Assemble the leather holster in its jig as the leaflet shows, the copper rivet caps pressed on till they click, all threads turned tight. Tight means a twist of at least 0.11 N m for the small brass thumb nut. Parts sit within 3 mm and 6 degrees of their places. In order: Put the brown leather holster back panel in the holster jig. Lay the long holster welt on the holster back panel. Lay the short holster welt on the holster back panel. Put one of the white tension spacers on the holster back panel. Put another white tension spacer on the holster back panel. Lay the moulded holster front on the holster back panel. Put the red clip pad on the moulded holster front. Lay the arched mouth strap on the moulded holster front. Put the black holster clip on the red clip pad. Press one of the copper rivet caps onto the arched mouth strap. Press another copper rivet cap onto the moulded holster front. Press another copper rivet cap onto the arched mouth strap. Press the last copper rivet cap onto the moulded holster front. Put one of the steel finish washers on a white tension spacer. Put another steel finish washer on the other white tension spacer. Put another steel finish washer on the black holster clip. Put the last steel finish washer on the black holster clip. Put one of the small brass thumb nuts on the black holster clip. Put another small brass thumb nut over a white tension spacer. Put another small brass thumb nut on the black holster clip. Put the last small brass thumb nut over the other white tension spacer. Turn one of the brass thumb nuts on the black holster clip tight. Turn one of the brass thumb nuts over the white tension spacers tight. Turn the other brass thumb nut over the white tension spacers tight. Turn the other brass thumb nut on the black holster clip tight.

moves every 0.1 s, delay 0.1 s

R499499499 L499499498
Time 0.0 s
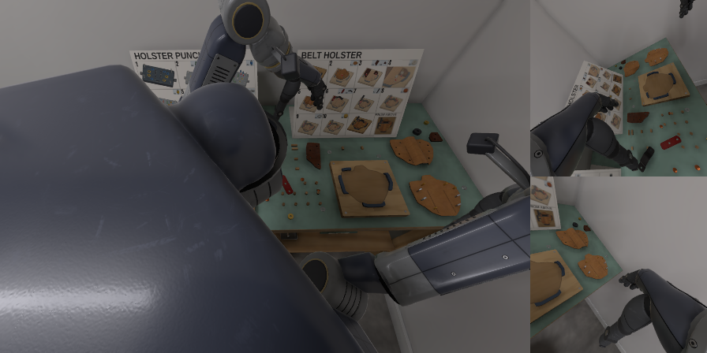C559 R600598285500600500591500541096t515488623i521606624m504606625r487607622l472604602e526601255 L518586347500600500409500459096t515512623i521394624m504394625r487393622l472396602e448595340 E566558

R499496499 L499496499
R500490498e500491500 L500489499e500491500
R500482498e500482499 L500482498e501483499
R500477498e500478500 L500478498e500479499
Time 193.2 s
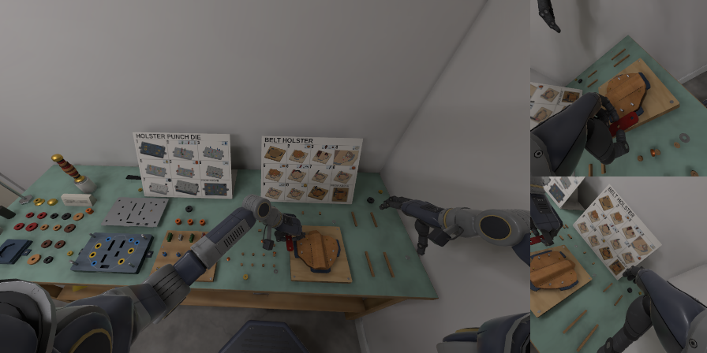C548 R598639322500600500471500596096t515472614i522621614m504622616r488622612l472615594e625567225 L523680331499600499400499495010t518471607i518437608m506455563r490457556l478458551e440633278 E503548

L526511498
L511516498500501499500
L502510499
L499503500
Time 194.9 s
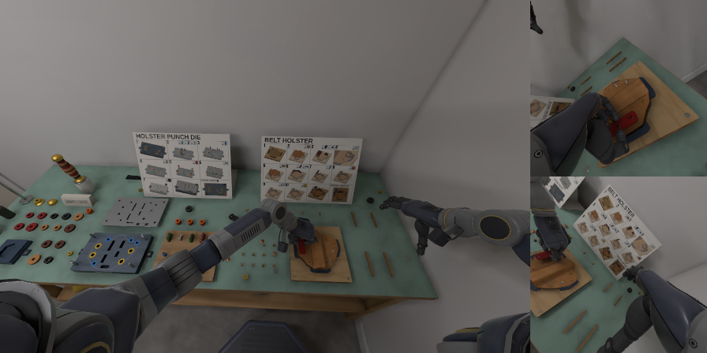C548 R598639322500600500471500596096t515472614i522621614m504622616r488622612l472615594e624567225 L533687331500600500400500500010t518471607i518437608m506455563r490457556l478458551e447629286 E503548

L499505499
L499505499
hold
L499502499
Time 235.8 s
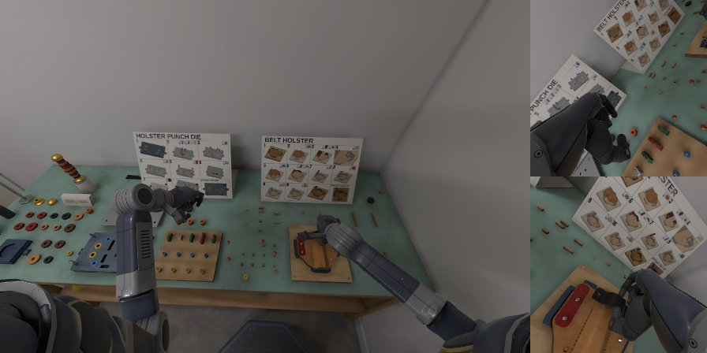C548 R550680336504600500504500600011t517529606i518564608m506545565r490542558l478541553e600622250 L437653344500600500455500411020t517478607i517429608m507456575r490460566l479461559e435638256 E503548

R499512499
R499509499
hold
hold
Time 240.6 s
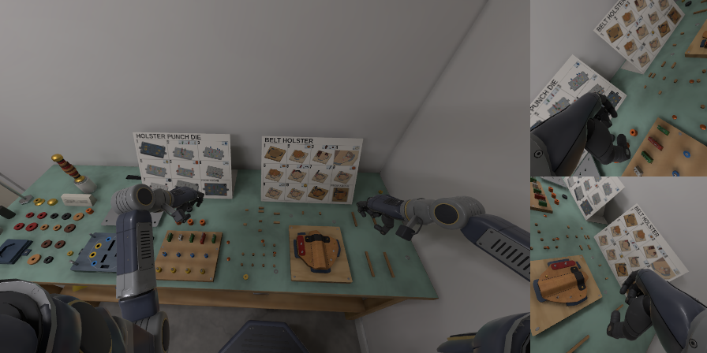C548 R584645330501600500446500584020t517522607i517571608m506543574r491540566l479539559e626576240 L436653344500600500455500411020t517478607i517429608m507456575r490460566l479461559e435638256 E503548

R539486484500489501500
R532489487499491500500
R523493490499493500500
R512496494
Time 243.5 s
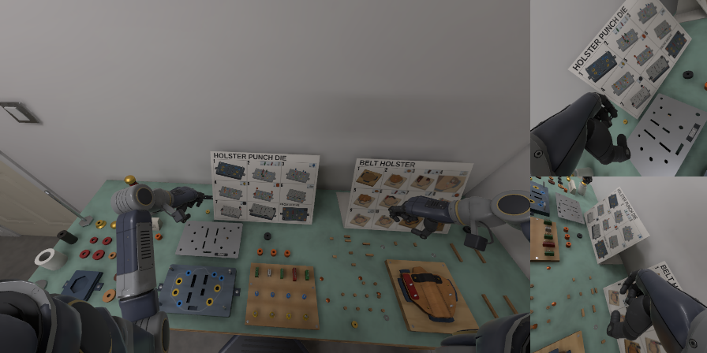C548 R602639323500600500432500574020t517522607i517571608m506543574r491540566l479539559e626578229 L437653344500600500455500411020t517478607i517429608m507456575r490460566l479461559e437638256 E503548

hold
hold
hold
hold
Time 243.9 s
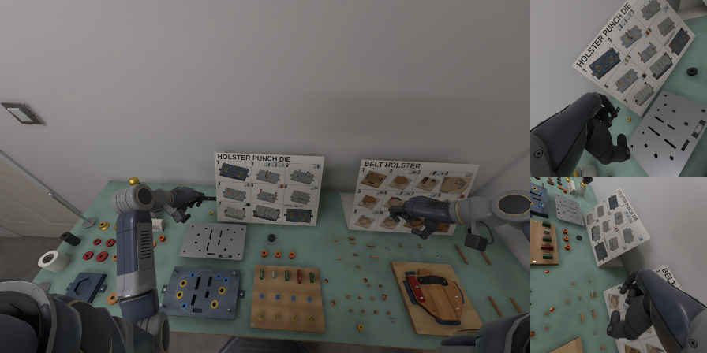C548 R602639323500600500432500574020t517522607i517571608m506543574r491540566l479539559e625578230 L437653344500600500455500411020t517478607i517429608m507456575r490460566l479461559e436638256 E503548

hold
hold
hold
hold
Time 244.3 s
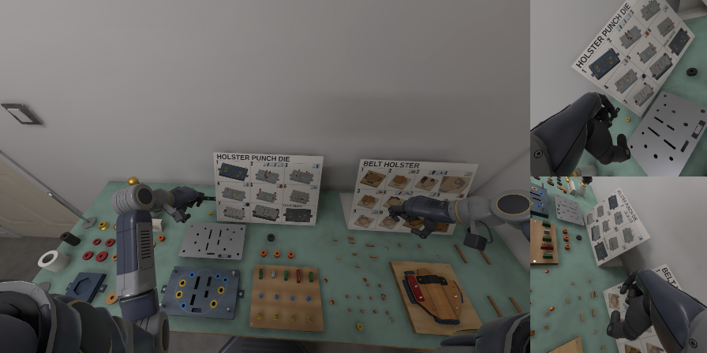C548 R602639324500600500432500574020t517522607i517571608m506543574r491540566l479539559e625578230 L436653344500600500455500411020t517478607i517429608m507456575r490460566l479461559e435638256 E503548

hold
L498506510500497500500t500499500
L495513522500494500500
L494518532500493500500
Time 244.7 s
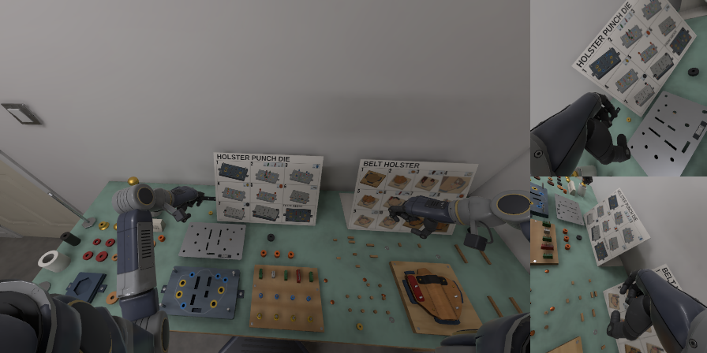C548 R601639324500600500432500574020t517522607i517571608m506543574r491540566l479539559e624578230 L436654346500600500457500410020t517478607i517429608m507456575r490460566l479461559e434638257 E503548

L495522538500491500500
L496524540501490500500
L495524540501489500500
L492523540501488500500
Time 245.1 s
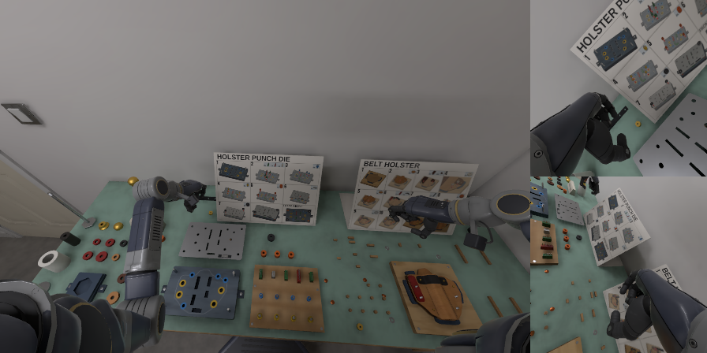C548 R602639324500600500432500574020t517522607i517571608m506543574r491540566l479539559e625578230 L434664362500600499468499405020t517477607i517429608m507456575r490460566l479461559e431636266 E503548

L489522540501488500500
L484521538501489500500
L480519535501490501500
L481515528502492501500
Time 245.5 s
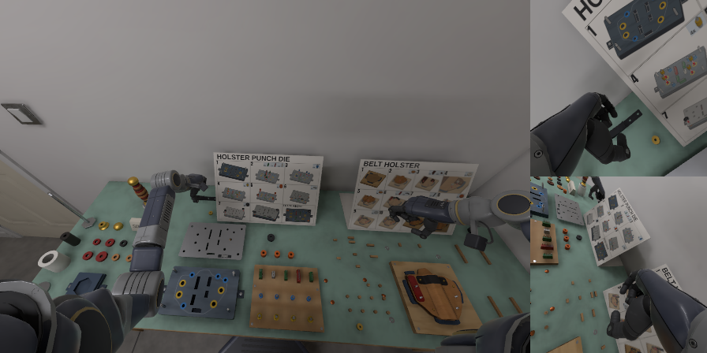C548 R602639323500600500432500574020t517522607i517571608m506543574r491540566l479539559e625578230 L430674380501600499485499401020t517477607i517429608m507456575r490460566l479461559e428630278 E503548

L485510519502494500500
L491504509501496500500
hold
hold
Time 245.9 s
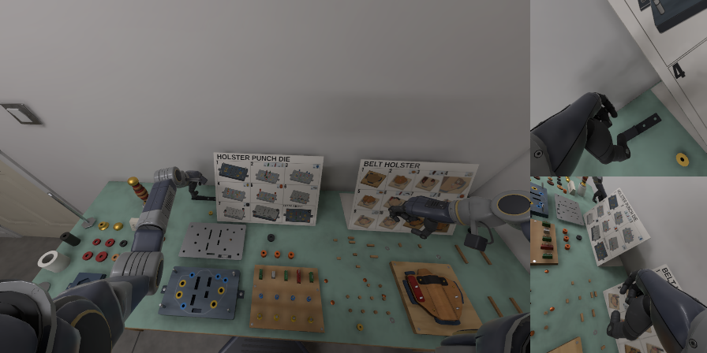C548 R602639323500600500432500574020t517522607i517571608m506543574r491540566l479539559e625578229 L423679389500600499495499400020t517477607i517429608m507456575r490460566l479461559e426625286 E503548

L500500499
hold
hold
hold
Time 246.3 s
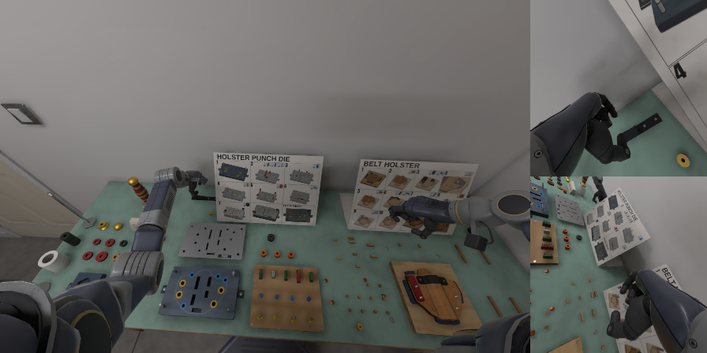C548 R602639323500600500432500574020t517522607i517571608m506543574r491540566l479539559e625578230 L423679389500600500495500400020t517477607i517429608m507456575r490460566l479461559e427625286 E503548

hold
L498510499
L498522499
L498528500
L498529500
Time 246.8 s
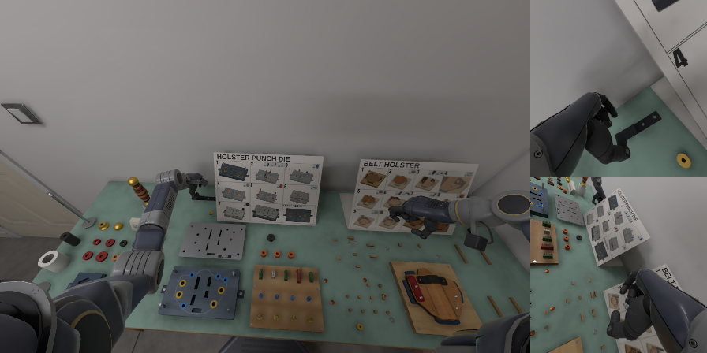C548 R602639323500600500432500574020t517522607i517571608m506543574r491540566l479539559e625578230 L423684390500600500495500400020t517477607i517429608m507456575r490460566l479461559e427625287 E503548

L499524499
L499517499
L499511499
L500508498
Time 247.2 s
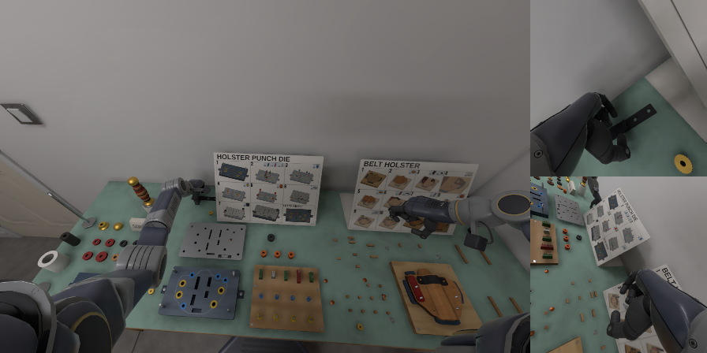C548 R602639323500600500432500574020t517522607i517571608m506543574r491540566l479539559e625578229 L423695390500600500495500400020t517477607i517429608m507456575r490460566l479461559e428624289 E503548

hold
hold
hold
L499500499t501495500i501505500
hold
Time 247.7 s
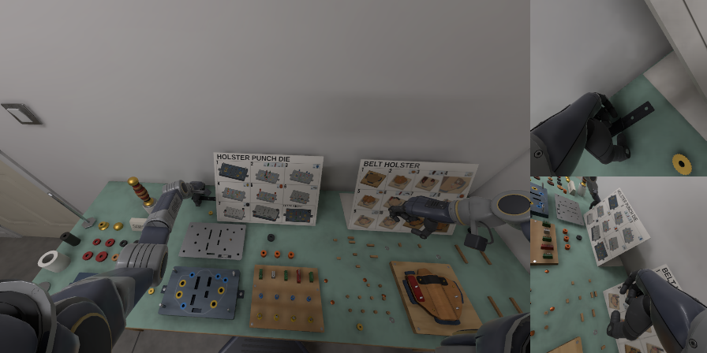C548 R602639323500600500432500574020t517522607i517571608m506543574r491540566l479539559e625578230 L423697390500600500495500400020t517477607i517429608m507456575r490460566l479461559e428623290 E503548

Li500505500
Li500505500
Lt500499500i501505500
Lt500498500i501506500
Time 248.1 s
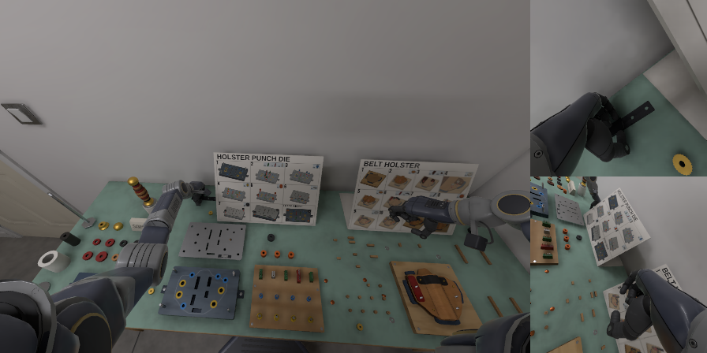C548 R602639323500600500432500574020t517522607i517571608m506543574r491540566l479539559e625578230 L423698390500600500495500400011t518472607i517435608m507456575r490460566l479461559e428623290 E503548

Lt500497500i501506500
Lt500500499i500502499
Lt500496498i500504497m500500498r500500499l500500499
Lt500493496i501506495m500500497r500500497l501500497
Lt500494497i501505497m500500497
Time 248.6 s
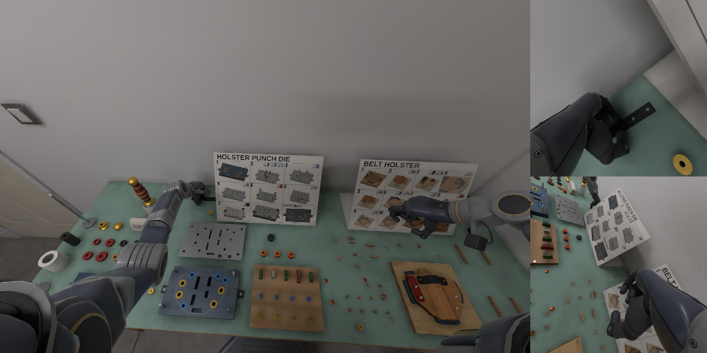C548 R602639323500600500432500574020t517522607i517571608m506543574r491540566l479539559e625578230 L423697390500600500495500400009t518472607i518439608m507456574r490460565l479461559e428623290 E503548

Lt500499499i500502499m500500497r500500497l501500497
Lm500500497r500500497l500500498
Lm500500497r499499498l500499498
L500498499
L500494499
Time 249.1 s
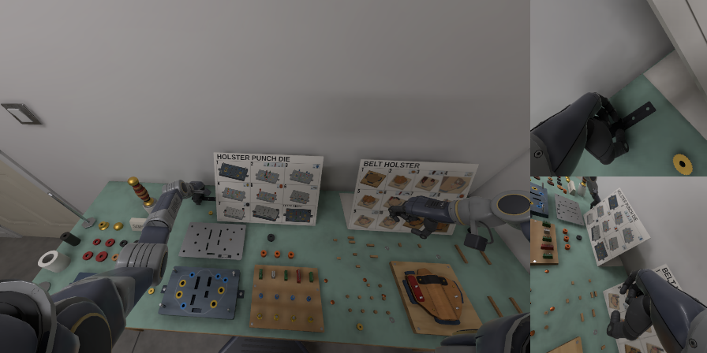C548 R602639323500600500432500574020t517522607i517571608m506543574r491540566l479539559e625578230 L423697390500600500495500400007t518470606i518439607m507456569r490460561l479460555e428623290 E503548

L499490499
L499489499
L499484499
L499474499
